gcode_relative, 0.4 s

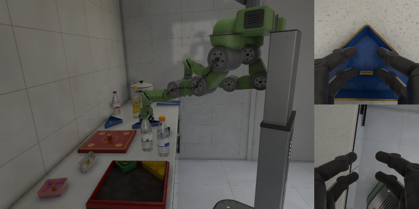R 529 -247 216, 27 -32 -91, -77 -64 0, 27, tips 18 -22 146, 18 22 146, -18 22 146, -18 -22 146. L 744 -1 35, 38 -32 -87, -65 -76 0, 27, tips 18 22 146, 18 -22 147, -18 -22 146, -18 22 147. Base. Camera -222 1059 538, 61 -75 -26, -79 -61 -6

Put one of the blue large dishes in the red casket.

T2 G91 G1 X0.2 Y0.3 Z-2.2 A0.0 B0.0 C0.0 S27.9
